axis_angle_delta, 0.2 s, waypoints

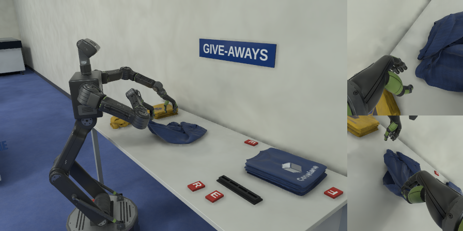R 382 21 157, 0 1 -100, 95 33 0, 0, tips 16 49 121, 20 59 125, 4 56 125, -13 52 122, -28 54 109. L 582 285 107, -9 -1 -100, -99 -7 9, 49, tips 15 -15 124, 21 -79 125, 4 -80 125, -12 -80 122, -27 -82 109. Base. Camera 237 -1801 828, 16 93 -34, 98 -19 -3

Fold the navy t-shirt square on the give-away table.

right position: -0.1 -0.7 -0.9; rotation: -0.06 0.04 -1.00 1.3; gripper: 0.1; thumb: 0.5 3.2 -2.1; index: 0.0 -2.6 -1.2; middle: 0.1 -1.2 -0.6; ring: 0.0 0.0 0.0; little: 0.0 0.0 0.0
left position: 0.8 -0.5 -0.9; rotation: -0.05 -0.22 0.97 3.8; gripper: 5.2; thumb: 0.0 0.2 0.0; index: 0.0 -0.1 0.0; middle: 0.0 0.0 0.0; ring: 0.0 -0.1 0.0; little: 0.0 -0.1 0.0
base: 0.0 0.0 0.0
